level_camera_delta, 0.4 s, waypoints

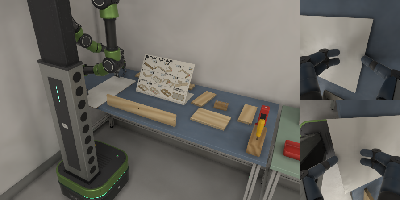R -506 894 1543, 17 94 29, 49 -34 81, 48, tips 0 -35 129, 12 30 131, -12 30 131. L -271 892 1932, -17 94 -28, 49 33 81, 46, tips 0 34 130, 12 -30 131, -12 -30 131. Base. Camera 905, 0 50 86, 100 1 0

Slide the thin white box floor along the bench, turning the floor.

R502496505501499500485t500506500i500500500m500500500 L491499500498498501486t500496500i500500500m500500500
